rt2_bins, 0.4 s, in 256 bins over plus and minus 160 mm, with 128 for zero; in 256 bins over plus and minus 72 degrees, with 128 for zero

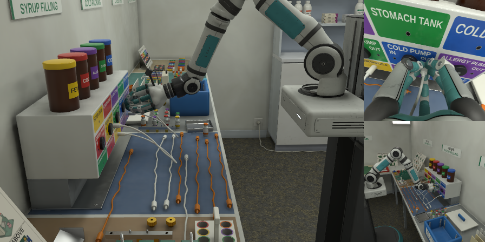R 729 -149 979, 95 9 -30, -15 -71 -69, 8, tips 0 -11 146, 12 -3 145, 7 10 146, -7 10 146, -11 -4 145. Base. Camera 496 1192 1375, 2 -94 -33, -100 -2 -2

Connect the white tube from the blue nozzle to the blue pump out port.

0 119 128 127 128 128 128 255 128 111 141 150 121 147 141 148 149 115 147 148 106 121 148 129 128 128
